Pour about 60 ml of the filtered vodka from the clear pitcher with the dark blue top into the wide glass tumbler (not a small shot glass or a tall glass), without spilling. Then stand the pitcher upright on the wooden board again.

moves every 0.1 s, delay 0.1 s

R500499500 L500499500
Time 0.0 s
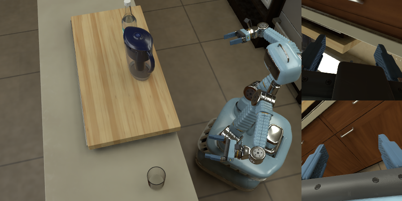C556 R615847599404514477484539590094e708835541 L562840411405513528472505404094e641830471

R500496500 L500497500
R500490500e500491500 L500490500e500491500
R500482499e500482500 L500482499e500482500
R500474499e500477500 L500475499e500476500
R499472500e500477500 L499472499e500477500
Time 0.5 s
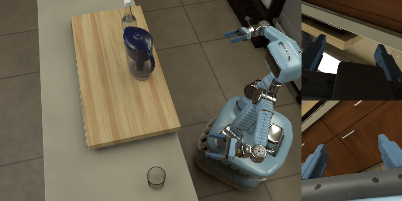C556 R615842599404514477484540590094e708831541 L562835411405512528472505404094e641826471

R499474500e500478500 L499474500e500478500
R500475500e500478500 L500476500e500478500
R500477500e500478500 L500478500e500479500
R500478500e500478500 L500478500e500478500
R500485499e500479500 L500484500e500478500
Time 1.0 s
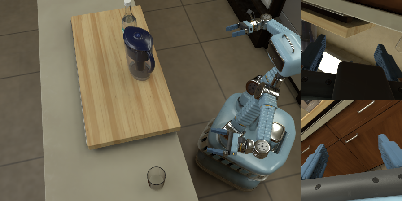C556 R615829599404514477484540590094e708820541 L562822411405513528472505404094e641815471

R500492499
hold
hold
hold
hold
hold
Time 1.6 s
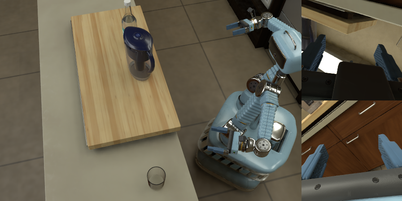C556 R615826599404514477484540590094e708814541 L562819411405512528472505404094e641809471

Le518505494
Le536512487
Le544518481
Le541520479
Le538522477
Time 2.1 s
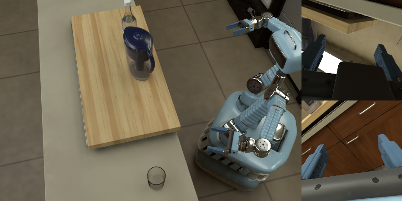C556 R615826599404514477484540590094e708814541 L562819411405512529472505404094e652813466

Le536524475
Le533525473
Le529525472
Le526526470
Le522527470
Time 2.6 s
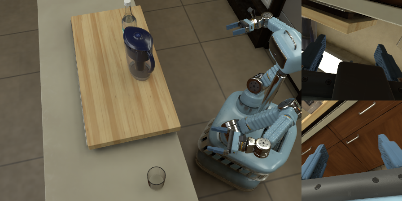C556 R615826598404514476484540590094e708814541 L562819411405512529472505404094e670826453

Le518527469
Le515527469
Le512526469
Le509525470
Le506525470
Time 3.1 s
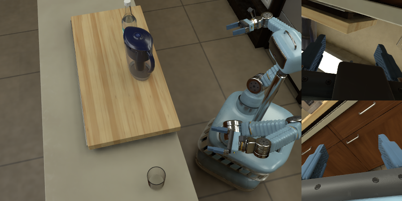C556 R615826598404514476484540590094e708814541 L562819411405512528472505404094e679839437

L499498500499500500460e503519477
L499496500498499501460e501510488
L497492504492499502460
L495486507483497505461
L492478511473496507500
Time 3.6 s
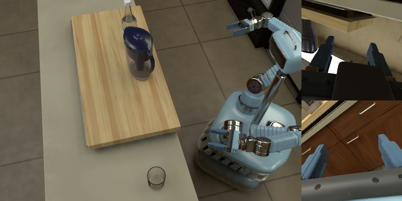C556 R615826598404514477484540590094e708814541 L562817412404513526473497404057e681847428

L491473516466494508500
L489471519462494507500
L488471521460494506500
L487472523460494505500
L487474525460493504500e493483520
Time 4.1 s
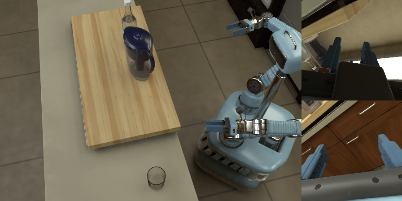C556 R615826598404514477484540590094e708814541 L557804420401512508486437424040e679840434

L486475527460493502500
L485476528461494500500
L483478531461494498500
L483481533463494497500
L482482535463493496500
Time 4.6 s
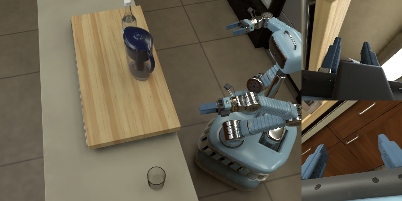C556 R615826598404514477484540590094e708814541 L549792435401511488491402483040e674830448

L481484536464494494500
L480486538466494493500
L479487538467494492500e477484528
L477488538468494491500e473482516
L474487539468495490500e468479506
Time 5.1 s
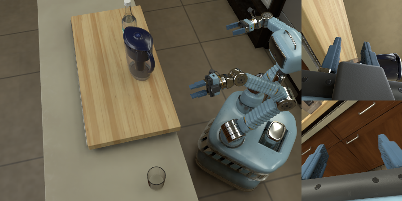C556 R615826599404514477484540590094e708814541 L539785455405510470477412542040e664821466

L473488538470495490500e463478504
L471488538471495489500e458479507
L469489538472494489500e454482516
L467490537474495489500
L467490535476495489500
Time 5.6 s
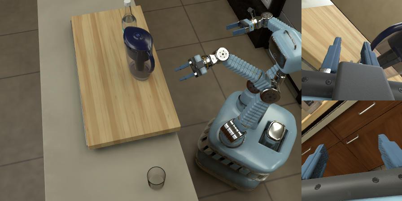C556 R615826599404514477484540590094e708814541 L524779475411509455457451576040e644810471

L468491532479496489500
L472494526484497491500
L479496518489498494500
L486497512493499496500
L493497506496500498500
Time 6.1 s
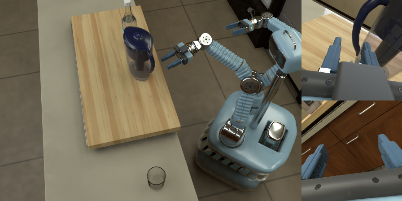C556 R615826599404514477484540590094e708814541 L510776489416509446446484582040e622808485

hold
hold
L500499499
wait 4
L501498498
L501497497
hold
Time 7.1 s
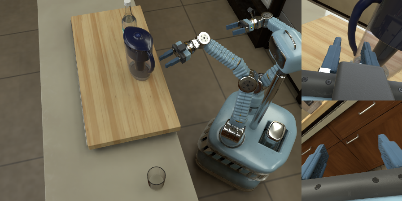C556 R615826599404514477484540590094e708814541 L508776490416508446446486583040e619808487

hold
hold
L498499497500500501500
L495499495499500502500
L489499490497500504500
L483499485496501506500
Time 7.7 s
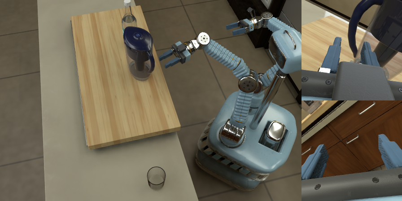C556 R615826599404514477484540590094e708814541 L508775489416507446446486583040e619808487

L479497483496501507500
L477496483496500507500
L478495484496500506500
L480495485497500505500
L483495488498501504500
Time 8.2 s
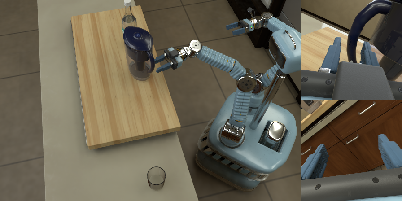C556 R615826599404514477484540590094e708814541 L497775482416494447448486584040e616809489

L487496491
L493497494499500501500e494499497
L498498497
L500499498
hold
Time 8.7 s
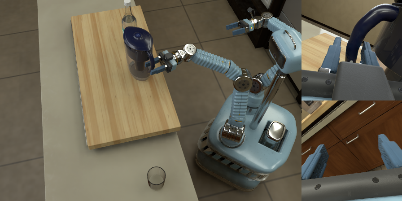C556 R615826599404514477484540590094e708814541 L491773478416489447448487585040e612809489

hold
L500499498500500501460
hold
hold
hold
L501498498500500499500
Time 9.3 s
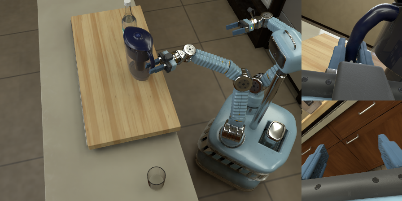C556 R615826599404514477484540590094e708814541 L491773478416488447449486585025e612809489

hold
hold
hold
hold
L501496499
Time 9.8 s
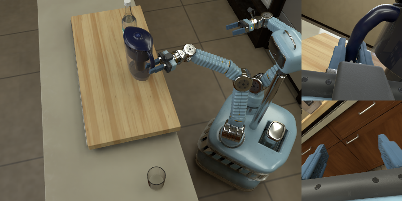C556 R615826599404514477484540590094e708814541 L491773478416489447449484584025e612809489

L501491500
L500487500
L501484500
L503482499
L506481497
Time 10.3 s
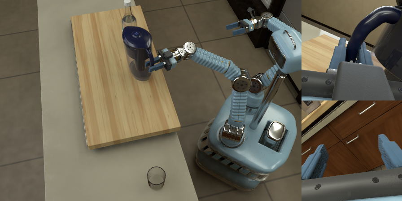C556 R615826599404514477484540590094e708814541 L490770478416490447448488585024e609808487

L507482496
L506487496
L504492498
hold
L501496499
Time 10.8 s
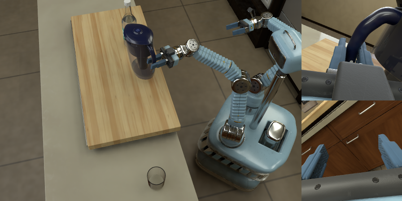C556 R615826599404514477484540590094e708814541 L493764477416489447448489585024e609808485

L501497499503500503500
L501497499504500503500
L501497499
hold
R500498498 L501497498503500503500
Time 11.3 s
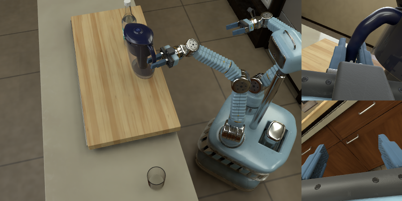C556 R615826599404514477484540590094e708814541 L493764478416489447448488585024e609808485

R499498497 L501496497504500503500
R496498489502499502500 L502495492
R492497478504497505500 L502493485503498502500
R487495465505495508500 L504491474502496502500
R483494457506494509500 L506488464502495502500
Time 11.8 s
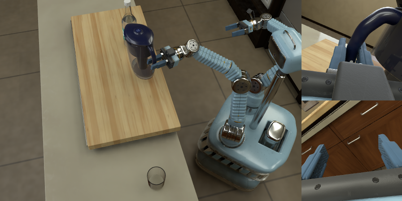C556 R613826594404512475481537591094e709815540 L493763475416489446448487584024e609807484

R482493451507494510500 L508487455502494501500
R481494449507494511500 L511486449501493501500
R480494449507494511500 L513487447500493501500
R481494450508493511500 L515488448499493500500e506496479
R481494449508493511500 L516490447499493499500
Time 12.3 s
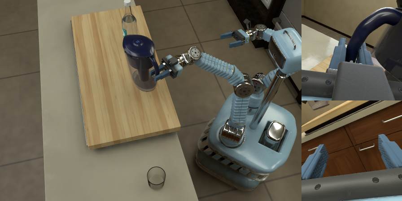C556 R603823570406499466466522592094e717820536 L497758453422489438439490579024e610805477

R481494449507493511500 L517491447499493499500
R481495450507493511500 L518491448499493499500
R482495450507494511500 L519492449499493499500
R482494450507494511500e489491511 L520493449498493499500
R482494450507493511500e483488512 L521494449498492498500
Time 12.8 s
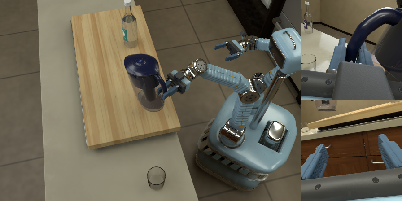C556 R592821545412487454453502588094e718821542 L505755426429489430430500571024e614804466

R481495451507493511500e477485514 L522495449498492497500
R482495451507493511500 L522495451498493497500
R482494449508493512500 L523495450497493497500
R482495450507494512500 L522496452497493497500
R481495450507493511500 L522497452496493496500
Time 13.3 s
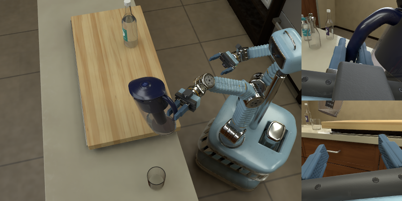C556 R582819519422478442445481581094e706813549 L515754400437490423422513561024e618804460

R482495451507493511500 L522497453496493494500
R482495452507493511500 L521497454496494493500
R482495451507493511500 L521497455496494493500
R482494451507493511500 L520499457495494492500
R483494451507493511500 L519499458495494491500
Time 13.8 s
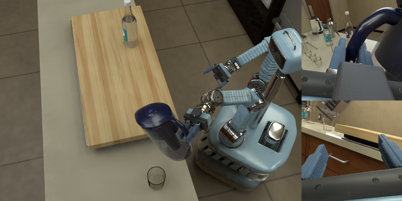C556 R572818493434472430442460571094e681807562 L526755375445491417419531550024e618804453

R483495452507494511500 L518499461495494490500
R482495451507494511500 L517500463495495490500
R482496451507493511500 L515501466495495489500
R482496451507493511500 L515501468495495488500
R482497451507493511500 L513501472495496488500
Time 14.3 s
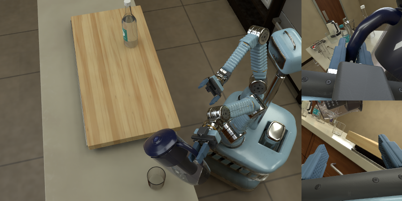C556 R563816467448471420444441558094e645810571 L534757354451493413425555538024e617804445

R482496452507493511500 L512500476495497489500
R481496452507494511500e448520476 L509500480496498491500
R481496451507494511500 L508500485497498493500
R482497453507494511500 L506499490498498495500
R483497455507494511500 L505498494498499496500
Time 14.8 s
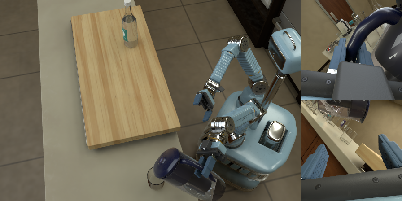C556 R553815441464473411451424543094e618819560 L538759342455496411437573528024e615805439

R484497460506494509500 L503497496499500498500
R486498468505496507500 L503497498499500499500
R491498479503498505500
R496498490501499503500 L502496501499500501500
R498498497 L502497501499500501500
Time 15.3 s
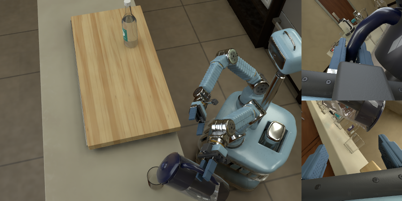C556 R546815422475478406459414531094e604829545 L539760340455496411441577526024e615806438

R499498500
hold
L502496501500500500500
hold
hold
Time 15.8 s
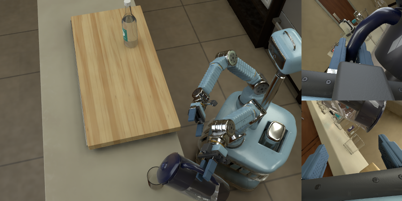C556 R545814421476478406460414530094e603830544 L539760340455495411442577525024e615805439

hold
hold
R502498501 L502497502
R503497501 L503496503
hold
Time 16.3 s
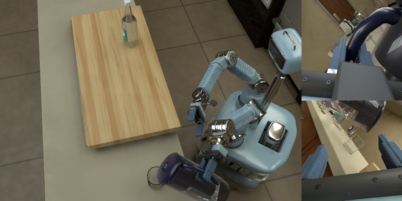C556 R545815421476478406460414530094e603830544 L539760340455495411442578525024e615805439

L503496502
R502498501
hold
hold
hold
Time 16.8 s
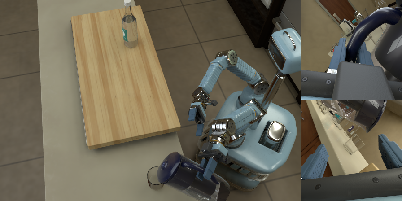C556 R546814421476478406460414531094e604830544 L540760341455495411442578525024e615805439

hold
L499497501499500499500
L497497501499500498500
L495497501499500497500
L493497501498500496500
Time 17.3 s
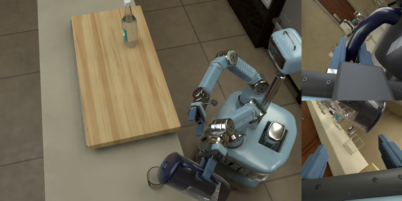C556 R546814421476478406460414531094e604830544 L539760341455495411444579524024e615805439

L492496502497501495500
L492495502498501495500
L493494503498501495500
L492494503498500495500
L493493502497500495500
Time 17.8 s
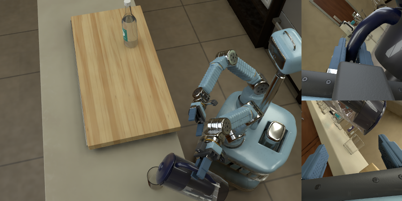C556 R546814421476478406460414531094e604830544 L534759341454497411452585522024e611806437

L493493502498500496500
L494493502498501496500
L495493503498501497500
L497493502498500497500
L497493502499500498500
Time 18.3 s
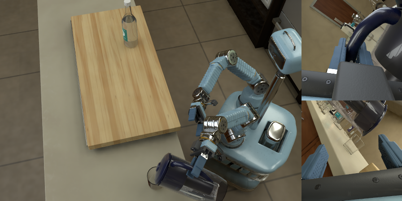C556 R546814421476478406460414531094e604830544 L530758342454498411460590519024e607807435

L498494502
L500495501499500500500
L501496500499500499500
L502496501
hold
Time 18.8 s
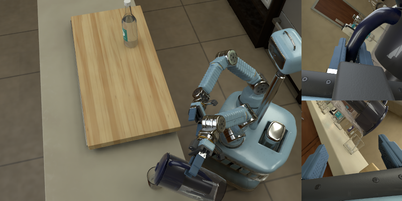C556 R546814421476478406460414531094e604830544 L528757342454499411463591518024e604807434

L502496501
hold
hold
hold
hold
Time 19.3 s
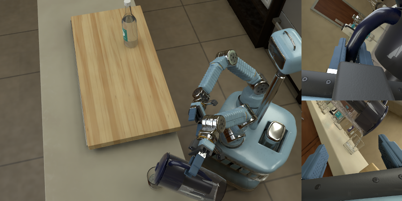C556 R546814421476478406460414531094e604830544 L528756343453499412463591518024e604807434

hold
L504497500
L505498500500500502500
L507499499501500503500
L509500499502500504500
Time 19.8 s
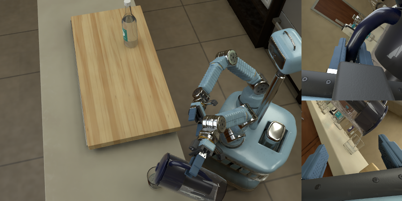C556 R546814421476478406460414531094e604830544 L529757342453498412462591518024e605807434

L510501499502499505500
L511501499502499505500
L510502499502500505500
L509501498502500505500
L508500499
